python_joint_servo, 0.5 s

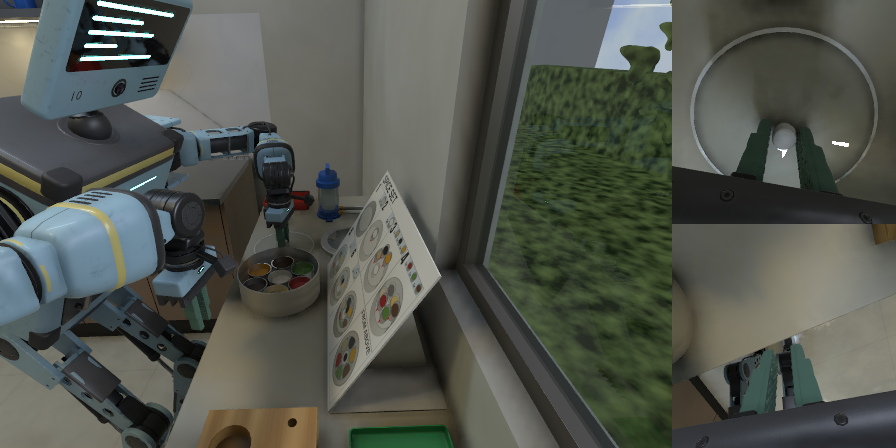R joints 136 45 -102 129 -82 82 -98, 390 -169 100, 0 0 -100, 0 -100 0, 15. L joints 115 59 -94 127 82 -85 68, 405 249 18, 0 0 -100, -1 -100 0, 26. Torso joints 364. Base. Camera 718 -585 522, -16 88 -46, 99 17 -2
right.servo_j([2.371, 0.791, -1.779, 2.251, -1.425, 1.440, -1.713])
right.gripper.move(0.015)
left.servo_j([2.000, 1.034, -1.645, 2.225, 1.436, -1.476, 1.192])
left.gripper.move(0.026)
torso.move(0.364)
base.move(0.000, 0.000, 0.000)

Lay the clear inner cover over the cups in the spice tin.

right.servo_j([2.371, 0.791, -1.779, 2.251, -1.426, 1.440, -1.712])
left.servo_j([2.034, 1.033, -1.614, 2.233, 1.486, -1.514, 1.188])
left.gripper.move(0.015)
